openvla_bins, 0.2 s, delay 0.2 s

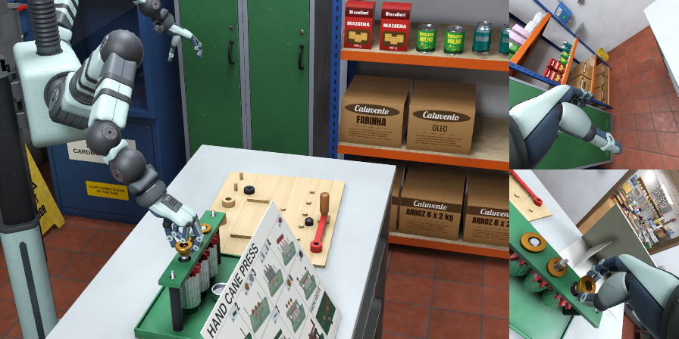R -145 153 1489, 4 89 45, 96 10 -27, 29, tips 13 18 104, 20 59 105, 6 59 106, -8 36 46. L -225 -364 2340, 2 88 47, -93 19 -31, 81, tips 13 10 103, 18 -89 104, 3 -89 105, -11 -90 102. Base. Camera 1013, -3 -88 -47

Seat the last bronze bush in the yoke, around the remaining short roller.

128 134 131 128 128 128 44 128 128 128 128 128 128 128 128 128 128 128 128 128 128 128 128 128 128 255 128 128 128 128 128 128 128 128 128 128 128 128 128 128 128
